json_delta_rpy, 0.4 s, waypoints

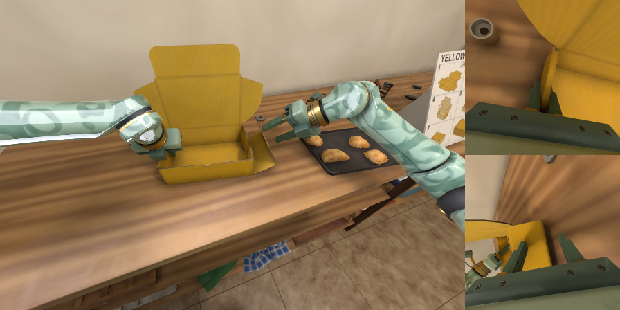R 611 -201 69, 40 62 -67, -2 -73 -68, 62. L 612 129 28, 47 0 -88, 1 -100 1, 10. Base. Camera 235 -13 368, 70 -11 -70, -15 -99 0

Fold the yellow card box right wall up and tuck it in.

{"right": {"position": {"x": 1.5, "y": 76.6, "z": 10.6}, "rotation": {"roll": -0.2, "pitch": -1.7, "yaw": -0.9}, "grip": 0.62}, "left": {"position": {"x": 1.3, "y": -0.1, "z": -7.8}, "rotation": {"roll": 0.0, "pitch": -1.4, "yaw": 0.1}, "grip": 0.08}}
